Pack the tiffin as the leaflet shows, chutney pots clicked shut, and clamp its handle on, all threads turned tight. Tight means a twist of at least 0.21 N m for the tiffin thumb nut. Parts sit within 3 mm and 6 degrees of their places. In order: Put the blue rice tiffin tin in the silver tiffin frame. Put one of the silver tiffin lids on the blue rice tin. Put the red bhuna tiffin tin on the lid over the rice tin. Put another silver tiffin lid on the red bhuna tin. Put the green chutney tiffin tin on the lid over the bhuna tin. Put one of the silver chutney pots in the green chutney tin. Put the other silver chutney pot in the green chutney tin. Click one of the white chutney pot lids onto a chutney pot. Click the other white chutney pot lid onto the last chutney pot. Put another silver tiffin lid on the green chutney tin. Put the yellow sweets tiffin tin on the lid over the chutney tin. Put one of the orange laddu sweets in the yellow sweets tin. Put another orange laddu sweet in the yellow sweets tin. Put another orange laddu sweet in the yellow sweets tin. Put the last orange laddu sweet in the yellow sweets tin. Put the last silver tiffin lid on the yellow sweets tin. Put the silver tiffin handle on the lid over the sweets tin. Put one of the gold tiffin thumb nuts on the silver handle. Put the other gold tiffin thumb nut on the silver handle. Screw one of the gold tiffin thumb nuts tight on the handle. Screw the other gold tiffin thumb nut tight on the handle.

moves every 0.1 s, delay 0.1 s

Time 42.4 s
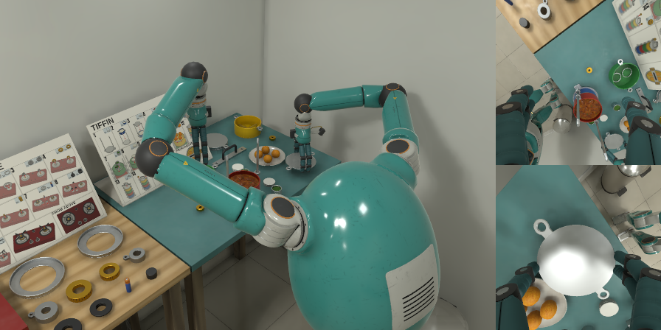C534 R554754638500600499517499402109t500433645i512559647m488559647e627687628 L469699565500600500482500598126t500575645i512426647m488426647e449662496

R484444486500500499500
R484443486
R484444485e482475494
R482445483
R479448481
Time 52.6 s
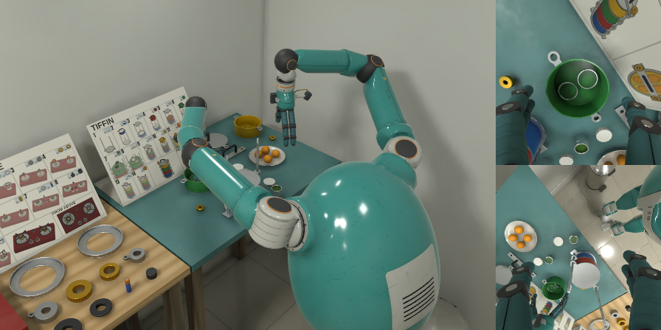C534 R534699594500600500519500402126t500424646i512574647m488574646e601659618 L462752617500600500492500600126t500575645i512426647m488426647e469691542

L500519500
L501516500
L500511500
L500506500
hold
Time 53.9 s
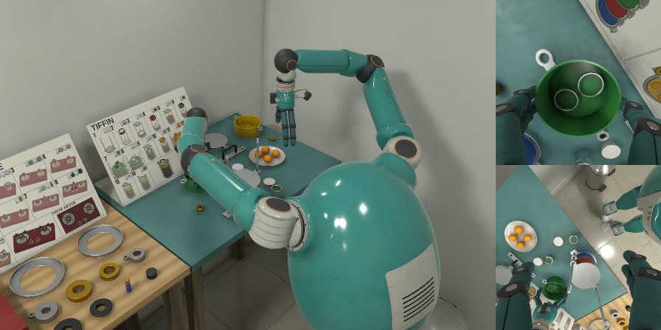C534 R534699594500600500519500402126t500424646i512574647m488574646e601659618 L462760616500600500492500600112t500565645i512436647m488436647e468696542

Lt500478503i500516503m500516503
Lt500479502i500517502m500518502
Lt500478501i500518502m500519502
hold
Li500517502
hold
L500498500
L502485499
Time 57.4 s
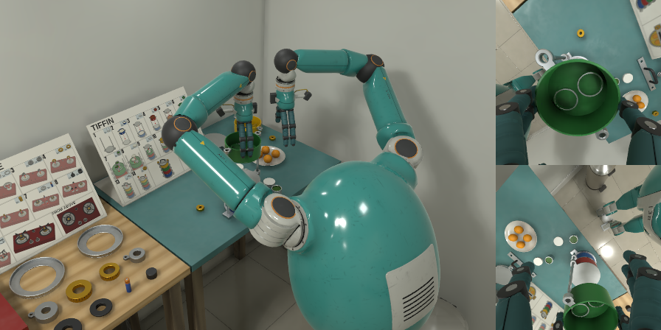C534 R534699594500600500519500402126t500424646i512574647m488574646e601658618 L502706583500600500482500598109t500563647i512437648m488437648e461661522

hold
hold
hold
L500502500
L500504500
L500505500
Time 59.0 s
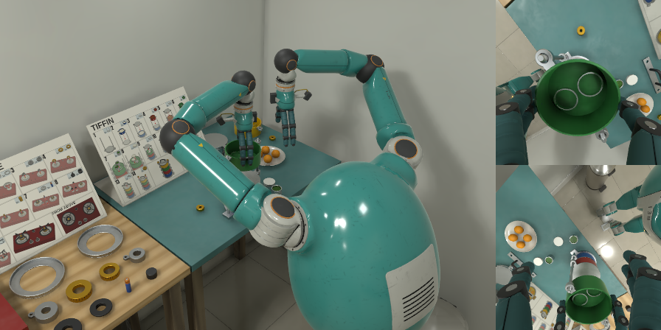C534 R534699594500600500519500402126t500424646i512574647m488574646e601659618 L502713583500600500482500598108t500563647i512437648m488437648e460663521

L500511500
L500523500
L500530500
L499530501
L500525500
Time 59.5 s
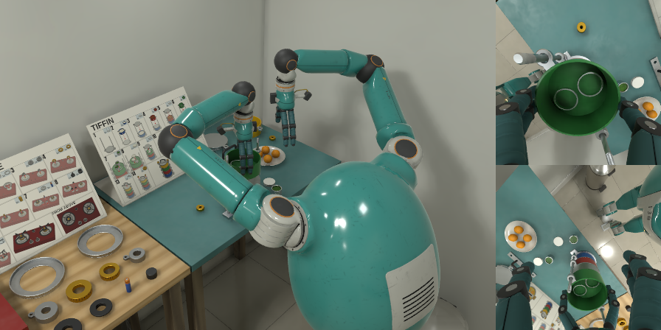C534 R534699594500600500519500402126t500424646i512574647m488574646e601659618 L502723583500600500482500598108t500563647i512437648m488437648e458667522

L500518500
L500513500
L500508500t500477502m500517502
L500504500
hold
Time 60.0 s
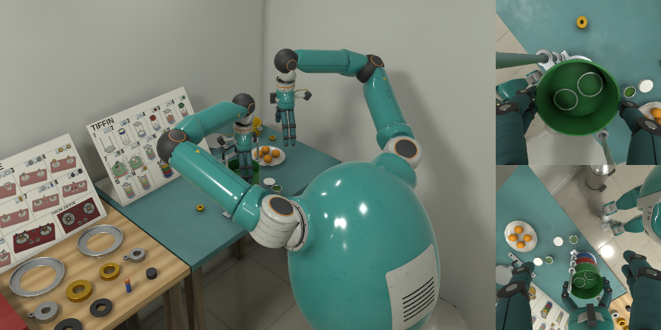C534 R534699594500600500519500402126t500424646i512574647m488574646e601659618 L501731583500600500482500598109t500563647i512437648m488437648e457672523

hold
Lt500489501i500509501m500509501
L500499500t500499500i500500501m500500501
L500494500t500502500i500499500m500499500
L500486500t500502500i500497500m500497500
L500478500t500503500i500497500m500497500
L500471500t500509500i500494500m500493500
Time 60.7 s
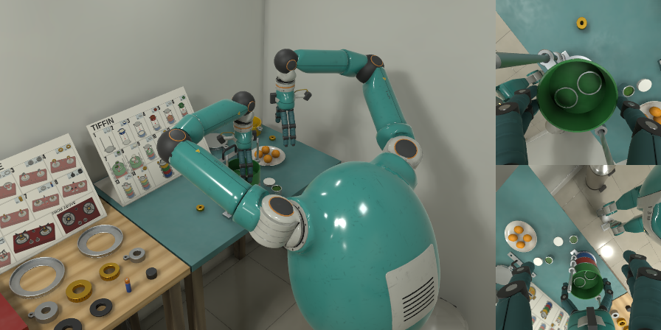C534 R534699594500600500519500402126t500424646i512574647m488574646e601659618 L501728583500600500482500598113t500565646i512435648m488435648e457671523

L500463499i500494500m500494500
L500457499t500506499i500496499m500495499e508478496
L500460500t500502499i500498499
L501469500
L501481500
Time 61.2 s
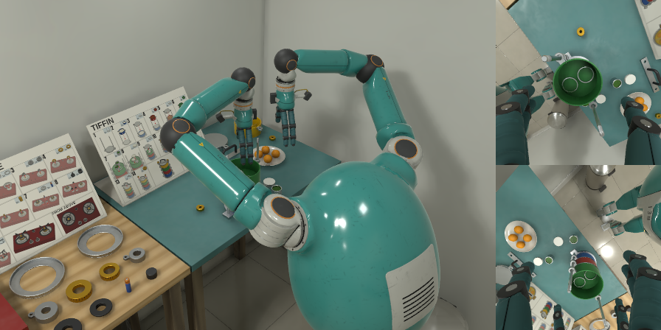C534 R534699594500600500519500402126t500424646i512574647m488574646e601659618 L501708583500600500482500598126t500574646i512428647m488427647e461661521

L500492500500499500500t500501500i500499500
L499498500
L500499500
hold
L500500500
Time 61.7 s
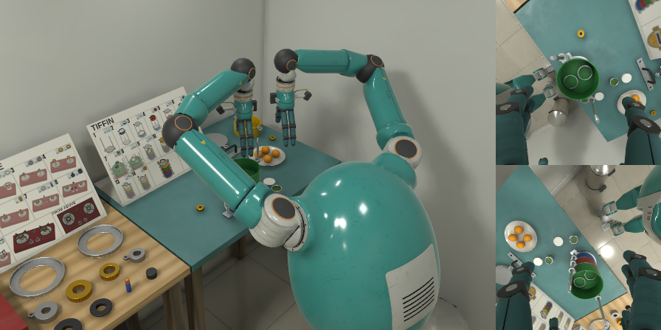C534 R534699594500600500519500402126t500424646i512574647m488574646e601659618 L502703583500600500482500598126t500575646i512426647m488426647e462659521

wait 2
R500505501500501500500t500509500i500492500m500491500 L488498493
R500511501500502500500t500512500i500488500m500487500 L474497486
R498517501500502500500t500511500i500489500m500488500 L462496479
R498521502500503500500t500509500i500489500m500489500 L455495474
R498524502500504500500t500507500i500489500m500488500 L452493473
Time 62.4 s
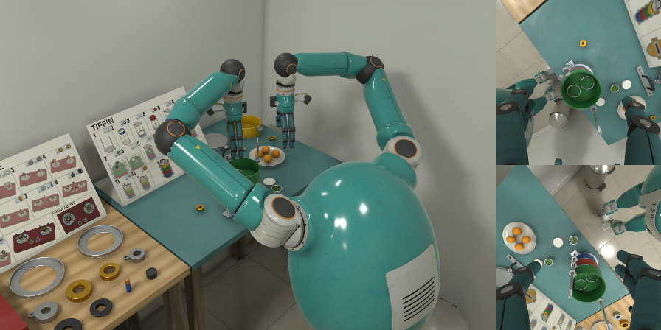C534 R534703594500600500516500401109t500436646i512563647m488562647e601661620 L491702577500600500482500598126t500575646i512426647m488426647e456660513

R498527503500504500500t500506500i500489500m500488500e500508504 L454494474
R498529503500504500500t500506499i500489500m500488500 L463495479
R498530503500504500500t500507499i500489500m500488500 L474496485
R498529502500505500500t500507500i500489500m500488500 L487499493
R498529503500505500500t500508500i500489500m500495500 L496500498
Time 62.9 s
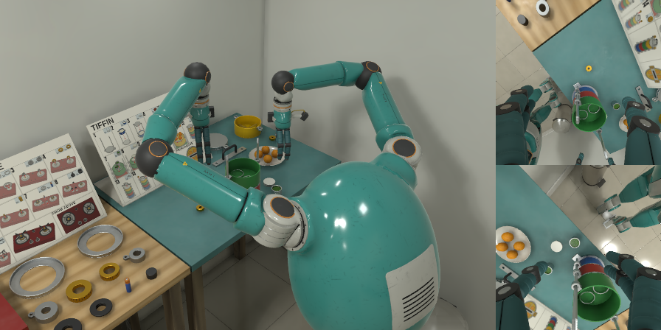C534 R532718596500600500509500400082t500446646i512547647m488545647e601667622 L469699565500600501482499598126t500575646i512426647m488426647e449663497

R498529503500504501500t500509500i500495500m500495500
R498529503500504500500t500509500i500495500m500496500
R498529502500504500500t500509500e497511503
R497529502500504500500t500499500e498510503
R498527503500504500500t500504499i500493499m500494499e498511503
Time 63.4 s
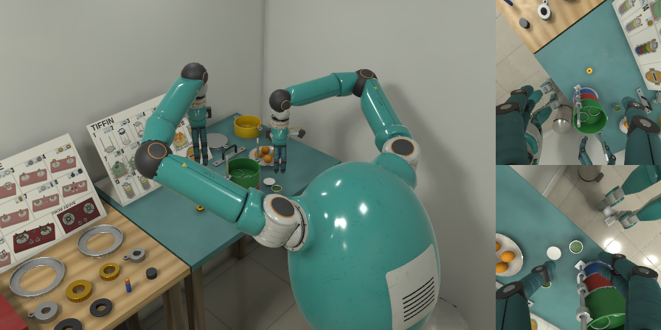C534 R531734598500600500500500400061t500458646i512537647m488536647e600674625 L468699565500600500482500598126t500575646i512426647m488426647e449663496

R498524503500504501500t500501500i500499500m500499500
R498520502500504501500t500508499i500496499m500496499
R499516501t500503500i500502500m500502500
R499511500500501500500t500502500
R499505500500501500500
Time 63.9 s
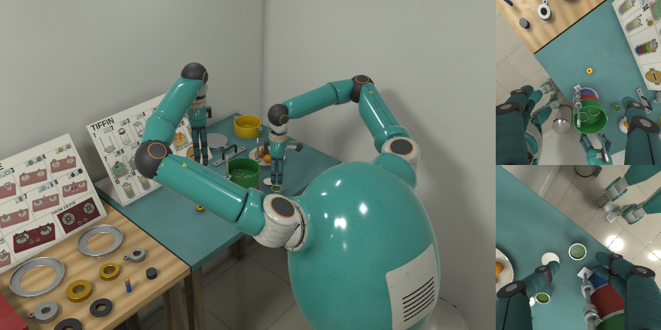C534 R530747599500600500493500400051t500464645i512533646m488532646e598680626 L468699565500600500482500598126t500575646i512426647m488426647e449663496

R500502500
hold
hold
hold
hold
R501509501500504500500
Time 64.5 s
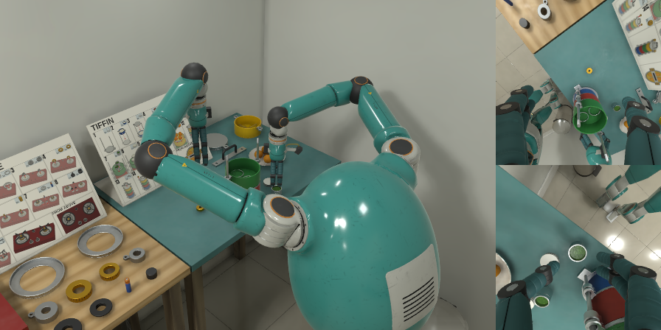C534 R530749599500600500492500400054t500463645i512534646m488534646e598681626 L468699565500600500482500598126t500575646i512426647m488426647e449663496

R502518502500507500500
R502521502500506500500
R501519501500505500500
R501516500
R500511500501501500500
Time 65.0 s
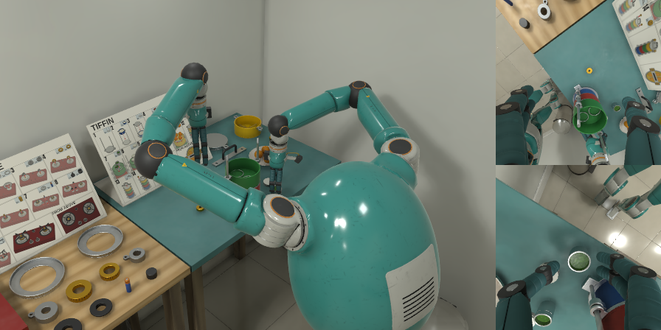C534 R530758600500600500482500402054t500463645i512534646m488534646e598685627 L468699565500600500482500598126t500575646i512426647m488426647e449664496

R500506500
hold
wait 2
Rt500508500i500492500m500492500
Rt500512500i500488500m500488500
Rt500512500i500488500
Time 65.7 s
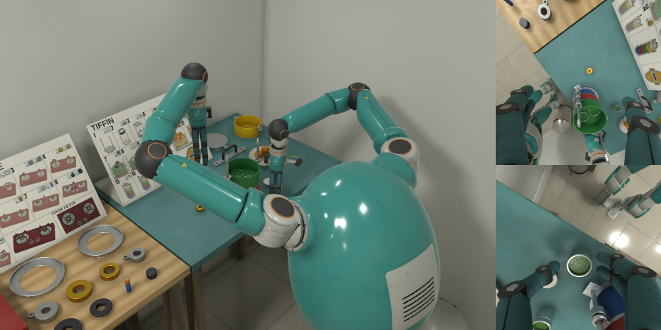C534 R530760600500600501482501402051t500465645i512533646m488533646e597687627 L468699565500600500482500598126t500575646i512426647m488426647e449663496

Rt500502500i500499500m500499500
Rt500505499i500496499m500496499
Rt500508498i500495499m500494499
Rt500509498i500493499m500493499
Rt500508498i500494499m500493499
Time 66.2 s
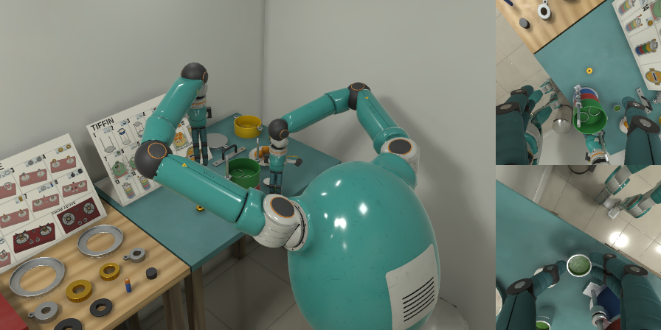C534 R530760600500600501482501402032t500475645i512524646m488524646e597687627 L468699565500600500482500598126t500575646i512426647m488426647e449663496

Rt500508498i500493499
Ri500493498m500493498
hold
R500492500500501500500e501493499
R499477499e502484498
R497462495500502500500e501478496 Le501497499
R496450490500503500500e498473493
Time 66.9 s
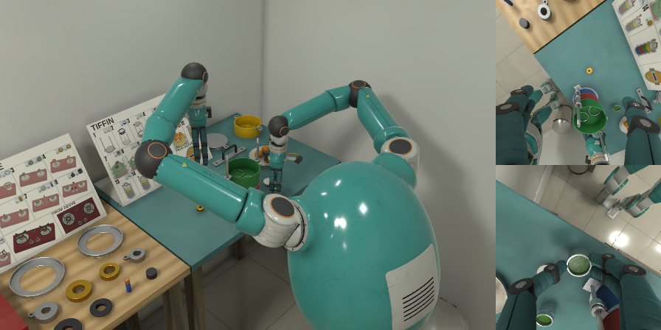C534 R530755600500600501481501402030t500475645i512522646m488523646e598683627 L468699565500600500482500598126t500575646i512426647m488426647e449663496

R494441487500504500500
R494442486500504499500
R493442486500503499500
R493442486500503500500e493470486
R492442486500504500500e491469484
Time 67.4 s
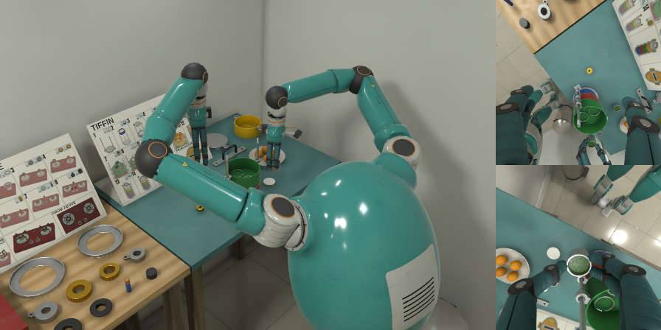C534 R527724593500600501475501403030t500475645i512522646m488523646e595668622 L468699565500600500482500598126t500575646i512426647m488426647e449663496

R490443486500504499500e487472481
R478452488500504499500e478479480
R461470494500505500500e464489478
R449492499500505500500e458498477
R447517503500504500500e456512481
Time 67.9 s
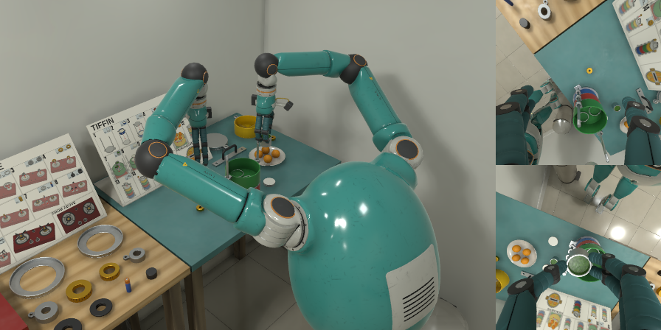C534 R516697586500600500467500406030t500475645i512522646m488523646e584655611 L469699565500600500482500598126t500575646i512426647m488426647e449663496

R456536505500504500500e465520489
R470550504501504501500e478525498
R485554503501503501500e488525505
R495549501500502501500e497522509
R499535500500502501500e500514507
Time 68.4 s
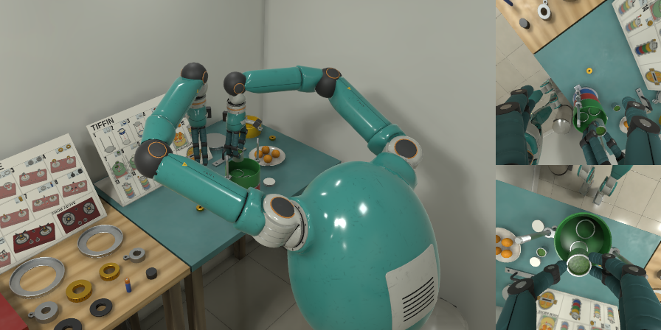C534 R496716588501600500460501408030t500475645i512522646m488523646e567665606 L468699565500600500482500598126t500575646i512426647m488426647e449663496

R500519500e501507504
R500506500e501503502
hold
hold
hold
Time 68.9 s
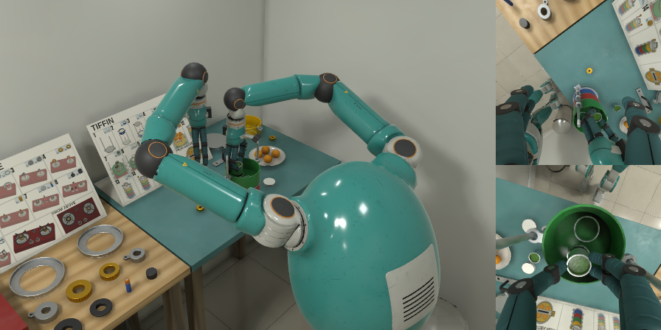C534 R496726588500600500458500409030t500475645i512522646m488523646e567670608 L469699565500600500482500598126t500575646i512426647m488426647e449663496

R500503501
R500506501
R499506501
R499505500
R500503500
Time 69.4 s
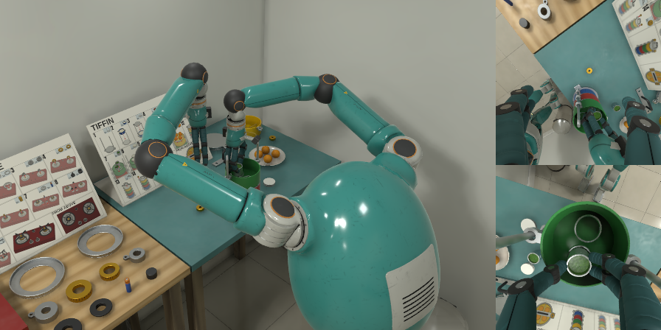C534 R496728589500600500459500409030t500475645i512522646m488523646e567671608 L468699565500600500482500598126t500575646i512426647m488426647e449663496

hold
hold
R500502500t500507498i500496499m500495499
Rt500502500i500499500m500498500
R500492500t500499500i500501500m500501500
R500479500t500498500i500502500m500502500
